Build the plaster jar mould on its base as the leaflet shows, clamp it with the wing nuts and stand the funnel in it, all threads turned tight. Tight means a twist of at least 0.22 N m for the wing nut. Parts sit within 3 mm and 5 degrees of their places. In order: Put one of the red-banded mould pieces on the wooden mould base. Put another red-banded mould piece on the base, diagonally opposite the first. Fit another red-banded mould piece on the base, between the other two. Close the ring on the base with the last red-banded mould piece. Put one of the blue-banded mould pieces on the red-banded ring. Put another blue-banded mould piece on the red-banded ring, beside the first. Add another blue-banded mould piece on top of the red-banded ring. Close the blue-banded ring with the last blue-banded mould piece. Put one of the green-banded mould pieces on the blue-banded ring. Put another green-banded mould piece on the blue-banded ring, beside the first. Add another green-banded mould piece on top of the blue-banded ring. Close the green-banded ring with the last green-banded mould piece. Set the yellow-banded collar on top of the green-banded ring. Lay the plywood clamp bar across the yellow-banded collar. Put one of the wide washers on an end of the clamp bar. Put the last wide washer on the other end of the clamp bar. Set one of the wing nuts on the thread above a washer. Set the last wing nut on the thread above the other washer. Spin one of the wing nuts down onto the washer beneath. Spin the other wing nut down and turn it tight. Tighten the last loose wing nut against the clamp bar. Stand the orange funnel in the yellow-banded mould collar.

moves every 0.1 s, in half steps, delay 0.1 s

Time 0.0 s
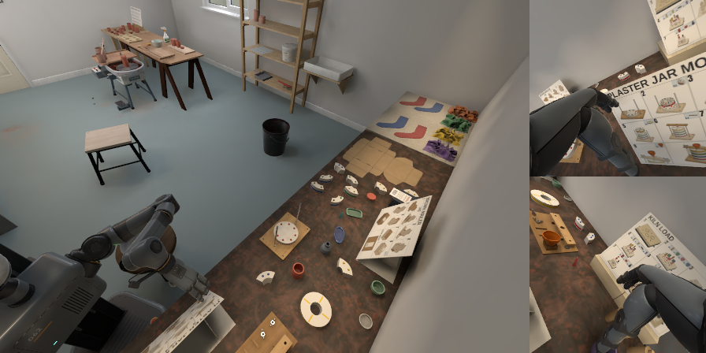C546 R413725207500600499595500468096t517487622i529606624m506607625r482607621e321724180 L436711315500600500405499532096t517513622i529394623m506393625r482393621e392706401

hold
R500496500 L500496500
R500490500e500490500 L500490500e500490500
R500480500e500480500 L500480500e498480501
R500470500e500472500 L498470501e500472500
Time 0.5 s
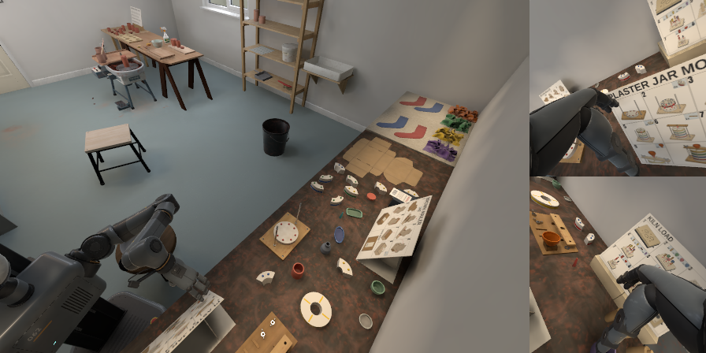C546 R413724207500600499595500468096t517487622i529606624m506607625r482607621e321723180 L436710315500600501405499532096t517513622i529394623m506393625r482393621e393705401

R498462501e500464500 L498462501e502464499
R500454500e500456500 L500454500e502456499
R500448500e503452501 L500448500e501454497
R500450500e502454499 L500450500e501454497
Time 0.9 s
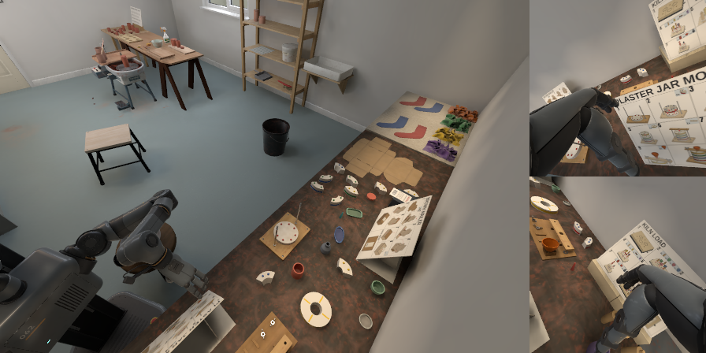C546 R413714207500600499595500468096t517487622i529606624m506607625r482607621e321715180 L436700315500600501405499532096t517513622i529394623m506393625r482393621e393697400

R500460500e500460500 L500460500e500460500
R500464500e500462500 L500462500e500462500
R500462500e500462500 L500462500e500462500
R498460501e500462500 L500460500e500462500
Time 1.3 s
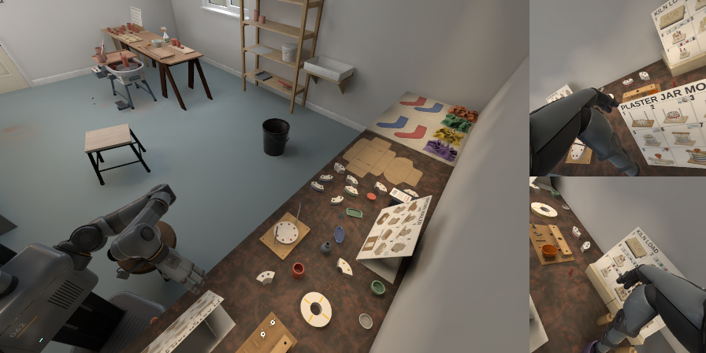C546 R413704207500600499595500468096t517487622i529606624m506607625r482607621e321705180 L436691315500600501405499532096t517513622i529394623m506393625r482393621e393688400

R498462501e500462500 L500462500e500462500
R500462500e500464500 L500464500e500464500
R500464500e500464500 L500464500e500464500
R500464500e500464500 L500464500e500464500
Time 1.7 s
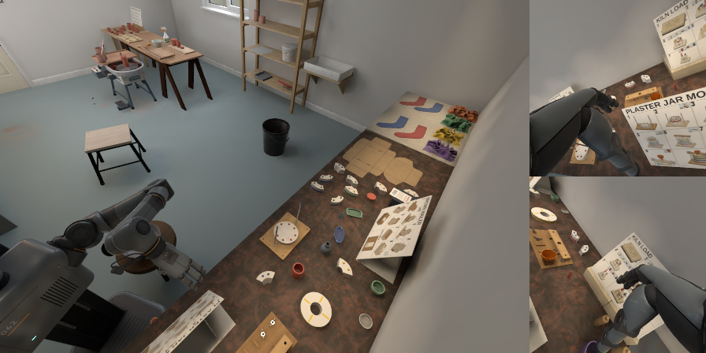C546 R413696207500600499595500468096t517487622i529606624m506607625r482607621e321697180 L436682315500600501405499532096t517513622i529394623m506393625r482393621e393679400

R500464500e500464500 L498464501e500464500
R500464500e500462500 L498464501e498462501
R500468500e498466501 L500468500e498466501
R500464500e498464501 L500464500e500464500
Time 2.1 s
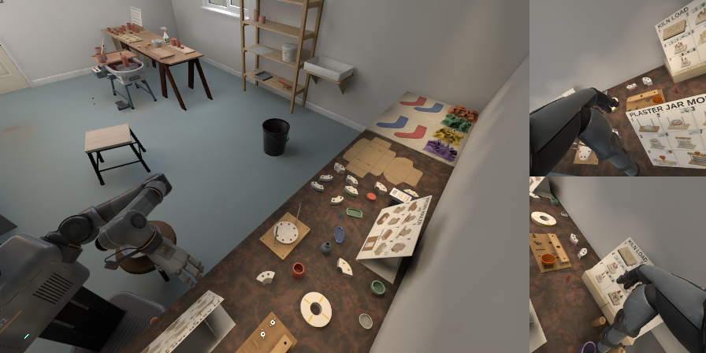C546 R413688207500600499595500468096t517487622i529606624m506607625r482607621e321689180 L436674315500600501405499531096t517513622i529394623m506393625r482393621e393671400

R500458500e500458500 L500458500e500458500
R498458501e500460500 L500458500e500458500
R498462501e500462500 L500462500e500462500
R500462500e500462500 L500462500e500462500
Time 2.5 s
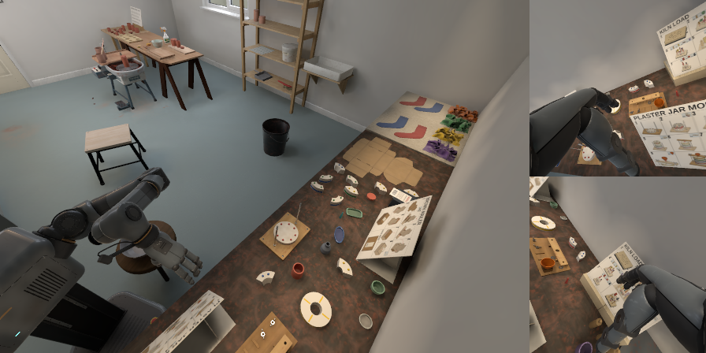C546 R413679207500600499595500468096t517487622i529606624m506607625r482607621e321681180 L436666315500600501405499531096t517513622i529394623m506393625r482393621e393663400

R500462500e500462500 L500462500e500462500
R500462500e500462500 L500462500e500462500
R500464500e500462500 L498462501e500462500
R500466500e498464501 L498466501e499464503
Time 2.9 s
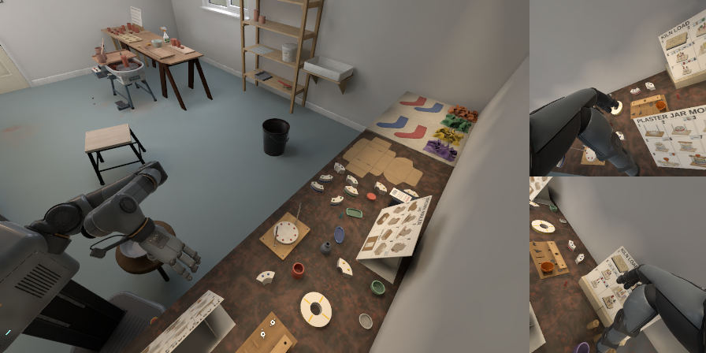C546 R413671207500600499595500468096t517487622i529606624m506607625r482607621e321672180 L436657315500600501405499532096t517513622i529394623m506393625r482393621e393654400

R500474500e496468499 L500476500e498466505
R500484500e496480499 L500486500e497478503
L500494500
hold
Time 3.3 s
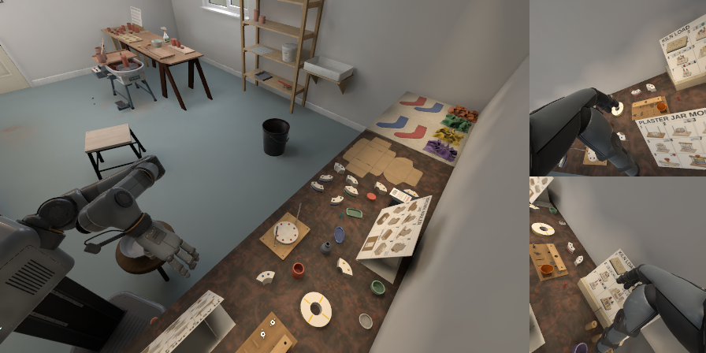C546 R413666207500600499595500468096t517487622i529606624m506607625r482607621e320665180 L436653315500600500405499532096t517513622i529394623m506393625r482393621e392647401

hold
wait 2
E502500
E516503
E541509
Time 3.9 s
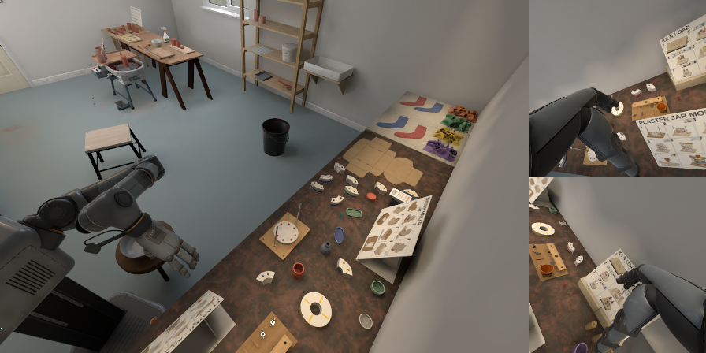C546 R413666207500600499595500468096t517487622i529606624m506607625r482607621e321666180 L436653315500600500405499532096t517513622i529394623m506393625r482393621e393647401

E572516
E602522
E628528
E646532
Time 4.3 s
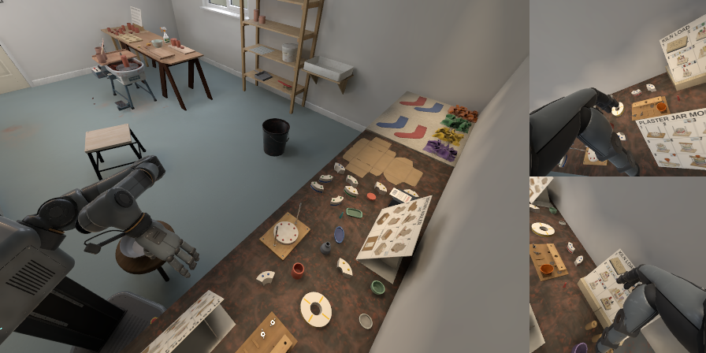C546 R413666207500600499595500468096t517487622i529606623m506607625r482607621e321666180 L436653315500600501405499532096t517513622i529394623m506393625r482393621e393647401

E656534
E657534
E649532
E633529
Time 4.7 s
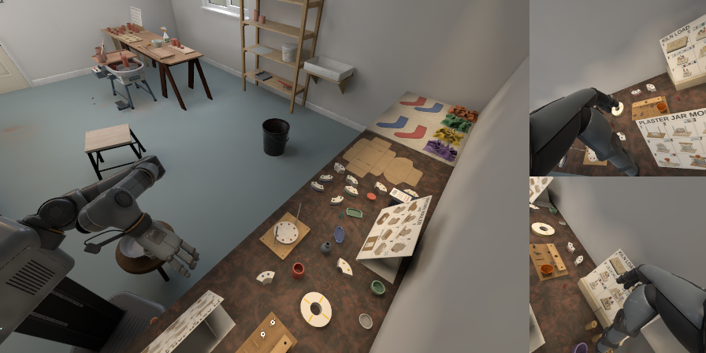C546 R413666207500600499595500468096t517487622i529606624m506607625r482607621e321666180 L436653315500600501405499532096t517513622i529394623m506393625r482393621e393647401

E608523
E577517
E544510
hold
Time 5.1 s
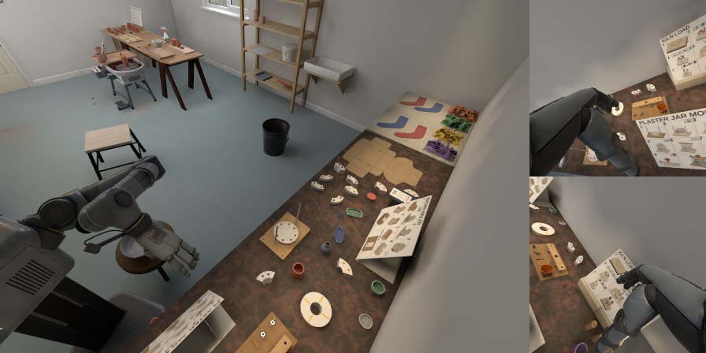C546 R413666207500600499595500468096t517487622i529606624m506607625r482607621e321666180 L436653315500600501405499532096t517513622i529394623m506393625r482393621e392647401

hold
hold
hold
hold
hold
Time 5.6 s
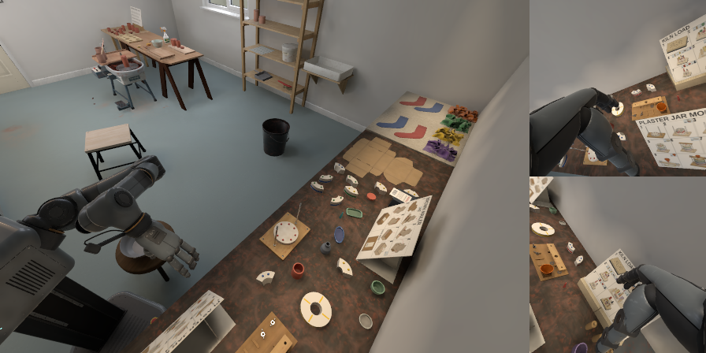C546 R413666207500600499595500468096t517487622i529606624m506607625r482607621e321666180 L436653315500600501405499532096t517513622i529394623m506393625r482393621e392647401

E499500
E490499
E474499
E452499
E430498
E407498
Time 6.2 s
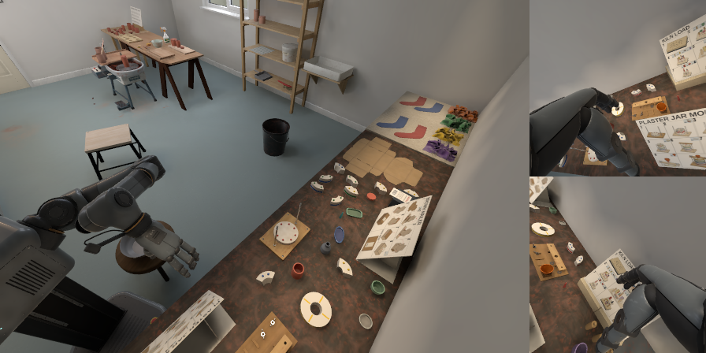C546 R413666207500600499595500468096t517487622i529606623m506607625r482607621e321666180 L436653315500600500405499532096t517513622i529394623m506393625r482393621e392647401

E387497
E368497
E352497
E339496
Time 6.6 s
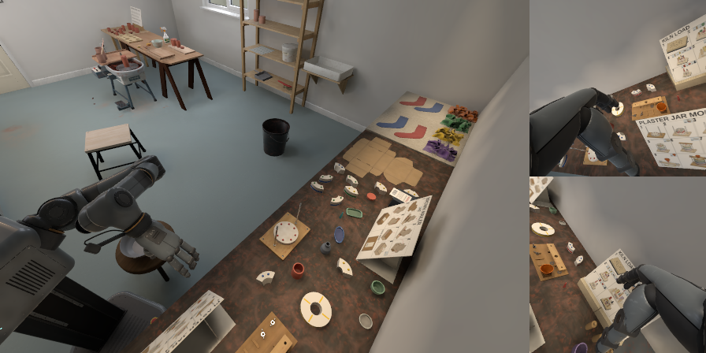C546 R413666207500600499595500468096t517487622i529606623m506607625r482607621e321666180 L436653315500600500405499532096t517513622i529394623m506393625r482393621e392647401

E329496
E322496
E318496
E317496
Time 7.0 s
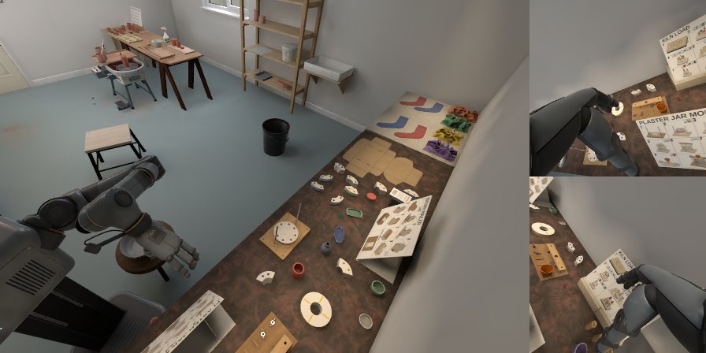C546 R413666207500600499595500468096t517487622i529606623m506607625r482607621e321666180 L436653315500600500405499532096t517513622i529394623m506393625r482393621e392647401

E321496
E327496
E336496
E349496
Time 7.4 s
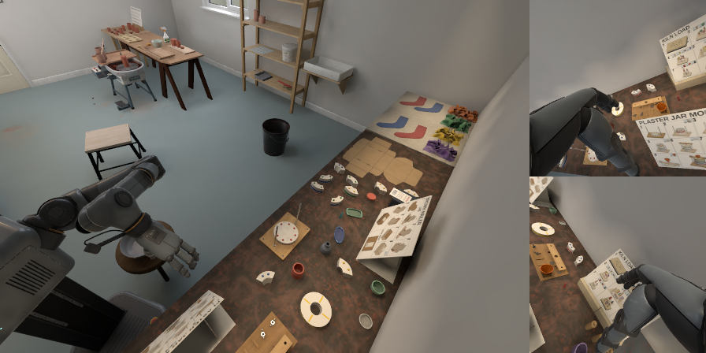C546 R413666207500600499595500468096t517487622i529606623m506607625r482607621e321666180 L436653315500600501405499532096t517513622i529394623m506393625r482393621e392647401

E364497
E382497
E403498
E425498
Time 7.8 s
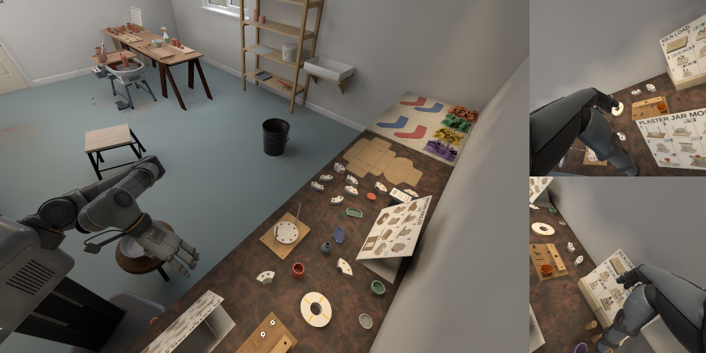C546 R413666207500600499595500468096t517487622i529606624m506607625r482607621e321666180 L436653315500600501405499532096t517513622i529394623m506393625r482393621e392647401

E448499
E470499
hold
hold
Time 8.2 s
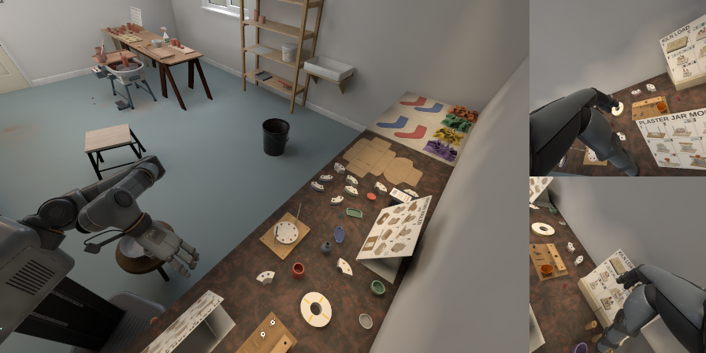C546 R413666207500600499595500468096t517487622i529606623m506607625r482607621e321666180 L436653315500600501405499532096t517513622i529394623m506393625r482393621e392647401

hold
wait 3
E503500
E516500
E541499
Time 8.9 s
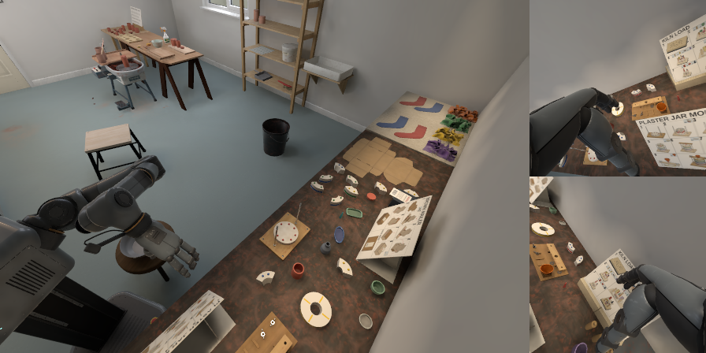C546 R413666207500600499595500468096t517487622i529606623m506607625r482607621e321666180 L436653315500600501405499532096t517513622i529394623m506393625r482393621e392647401

E571499
E602498
E627497
E646496
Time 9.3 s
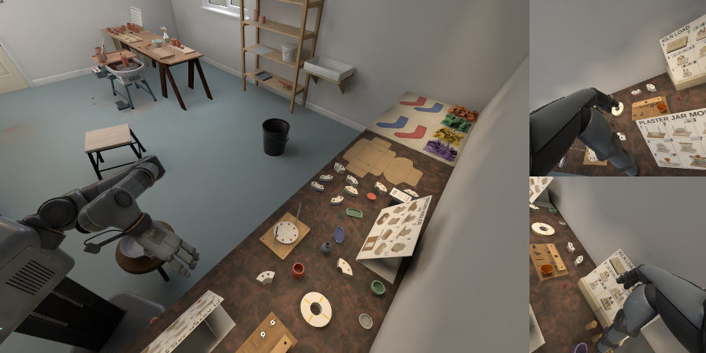C546 R413666207500600499595500468096t517487622i529606623m506607625r482607621e321666180 L436653315500600501405499532096t517513622i529394623m506393625r482393621e392647401

E656496
E657496
E649497
E632497
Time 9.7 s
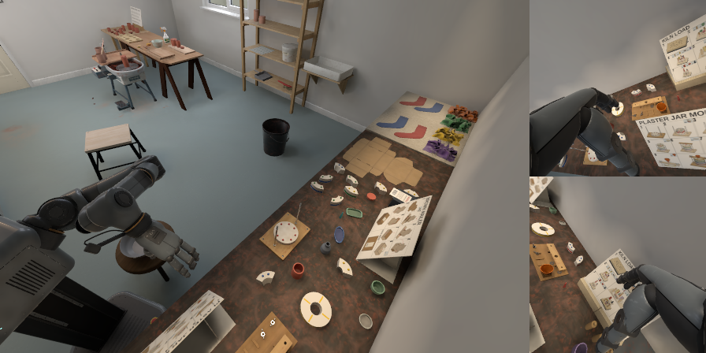C546 R413666207500600499595500468096t517487622i529606623m506607625r482607621e321666180 L436653315500600501405499532096t517513622i529394623m506393625r482393621e392647401

E607498
E577498
hold
hold
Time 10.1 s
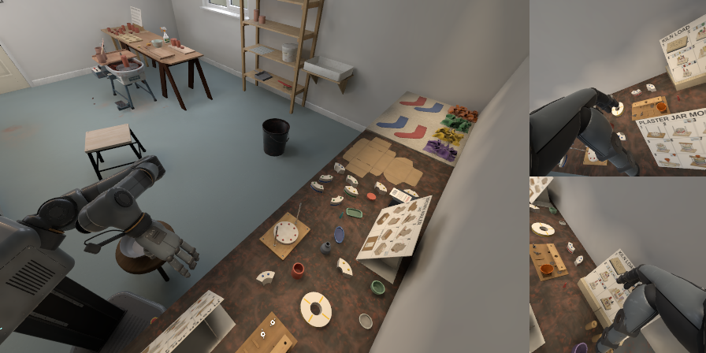C546 R413666207500600499595500468096t517487622i529606624m506607625r482607621e321666180 L436653315500600501405499532096t517513622i529394623m506393625r482393621e392647401

hold
hold
hold
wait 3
B497500500
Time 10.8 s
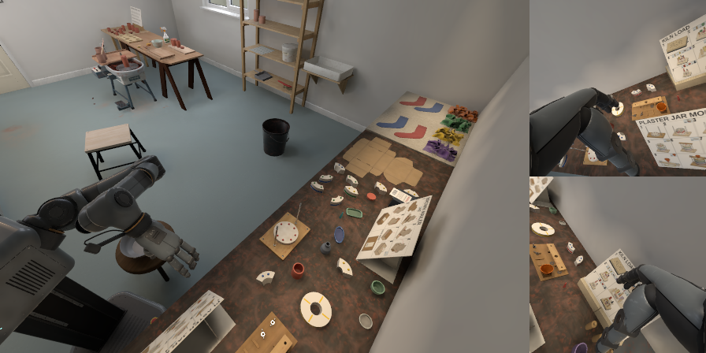C546 R413666207500600499595500468096t517487622i529606623m506607625r482607621e321666180 L436653315500600501405499532096t517513622i529394623m506393625r482393621e392647401

B491500500
B485500500
B480500500
B474500499
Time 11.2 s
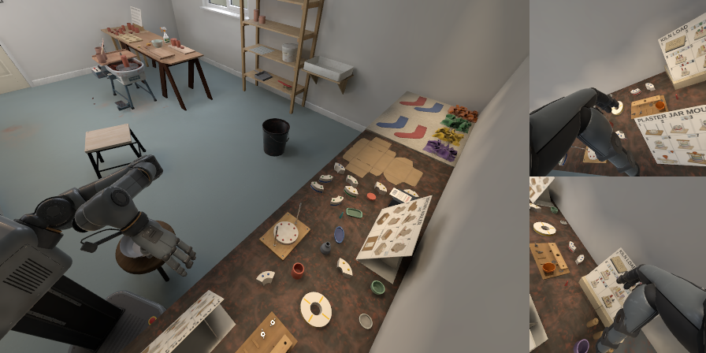C546 R409667208500600499595500468096t517487622i529606623m506607625r482607621e317666181 L432653316499600501405499532096t517513622i529394623m506393625r482393621e389647402

B468500499
B463500499
B459500499
B454500499
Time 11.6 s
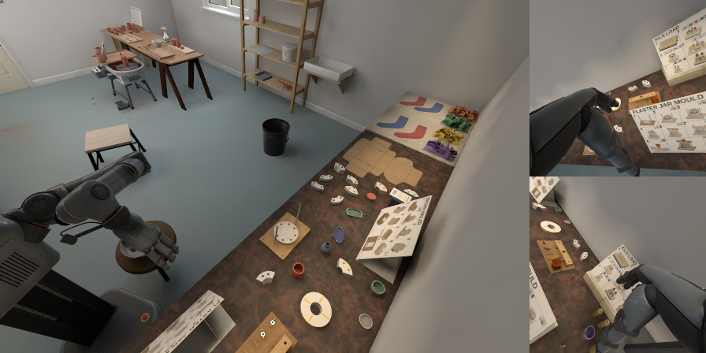C546 R395666213500600499595500468096t517487622i529606623m506607625r482607621e304665185 L418653321499600501405499532096t517513622i529394623m506393625r482393621e377647406

B449500499
B445500499
B442500499
B439500499
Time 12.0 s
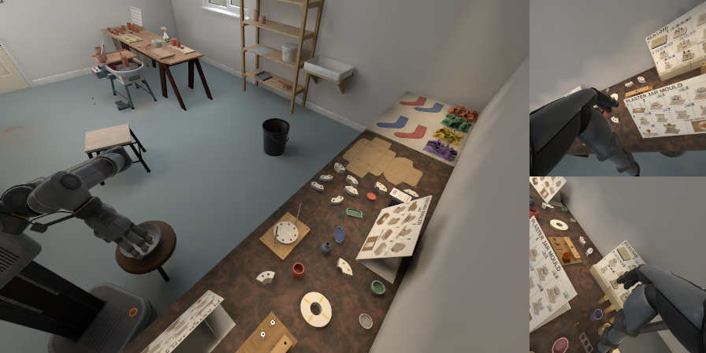C546 R373666220500600499595500467096t517487622i529606623m506607625r482607621e283666192 L396653328499600501405499532096t517513622i529394623m506393625r482393621e356647413

B435500499
B433500499
B431500499
B429500498
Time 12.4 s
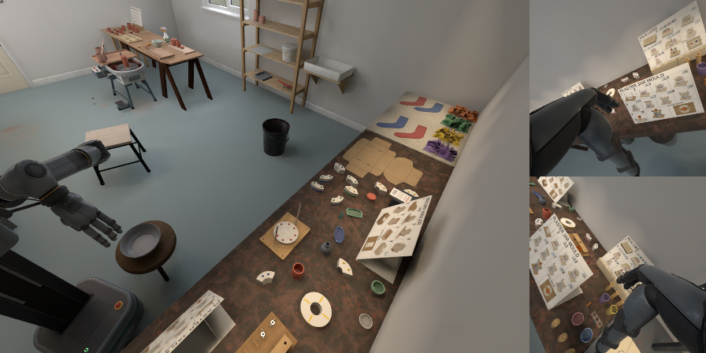C546 R349666228500600499594500467096t517487622i529606623m506607625r482607621e256666201 L373653336499600501405499532096t517513622i529394623m506393625r482393621e330647422

B428500498
B428500498
B427500499
B427500499
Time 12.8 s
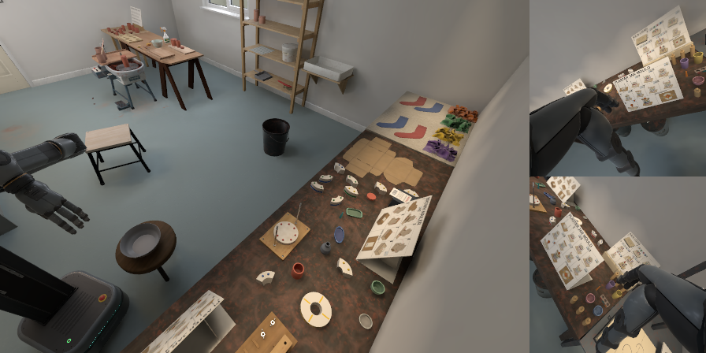C546 R314666240500600499594500467096t517487622i529606623m506607625r482607621e226666212 L339653347500600501405499533096t517513622i529394623m506393625r482393621e300647432

B428500499
B430500498
B431500498
B433500499
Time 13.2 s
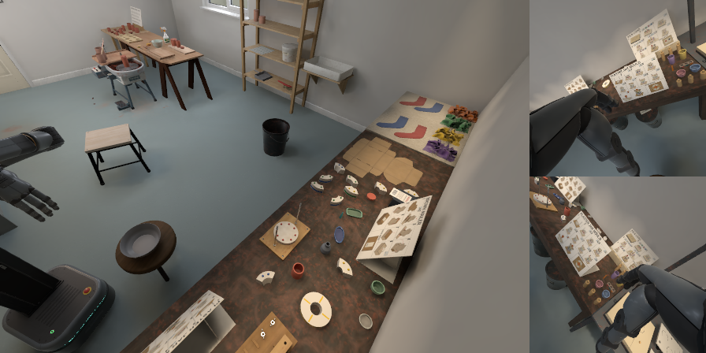C546 R284666250500600499594500466096t517487622i529606624m506607625r482607621e195666222 L309652357500600500406500533096t517513622i529394623m506393625r482393621e270647442

B436500499
B439500499
B442500499
B446500499
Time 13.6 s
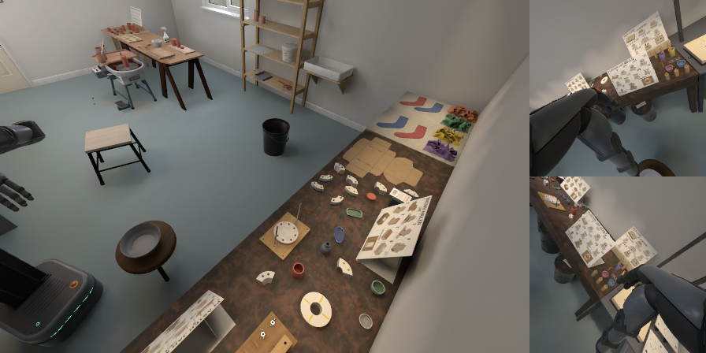C546 R257666259500600499594500466096t517487622i529606623m506607625r482607621e168666232 L283652366500600500406500533096t517513622i529394623m506393625r482393621e244647452

B450500499
B454500499
B459500499
B465500499
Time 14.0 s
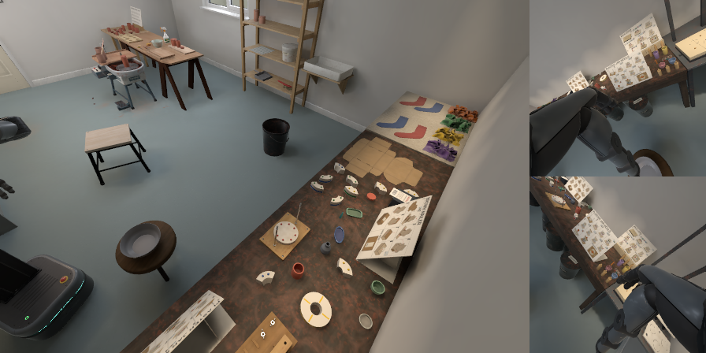C546 R237666266500600499594500466096t517487622i529606624m506607625r482607621e146666240 L262652373500600500406500534096t517513622i529394623m506393625r482393621e223647459

B470500499
B475500500
B480500500
B486500500
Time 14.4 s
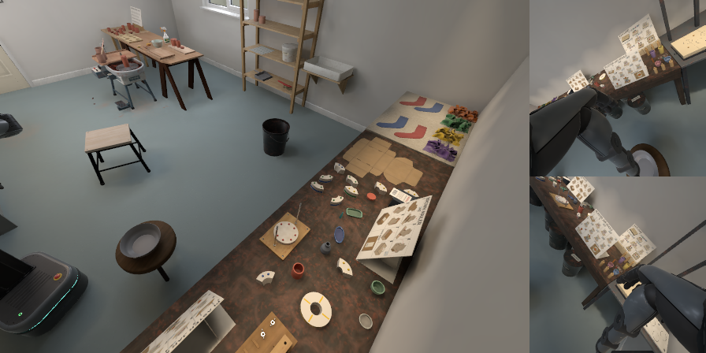C546 R225666270500600499594500466096t517487622i529606623m506607625r482607621e133666244 L251652377500600500406500534096t517513622i529394623m506393625r482393621e210647464

B492500500
B497500501
B500500505
B500500512
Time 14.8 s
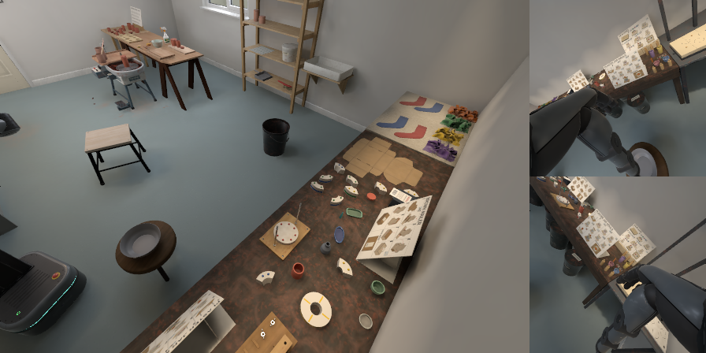C546 R222666271500600499594500466096t517487622i529606623m506607625r482607621e129666246 L248652378500600500406500534096t517513622i529394623m506393625r482393621e206647465

B500500520
B500500527
R499498504 L497498505 B500500533
B500500539
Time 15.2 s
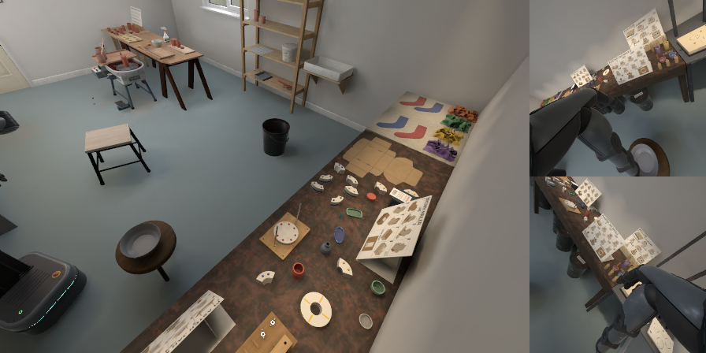C546 R228666278500600499596500472096t517487622i529606624m506607625r482607621e136666247 L247652387500600501404499528096t517513622i529394623m506393625r482393621e202647470

B500500544
R500500502 B500500549
L498500502 B500500555
B500500561
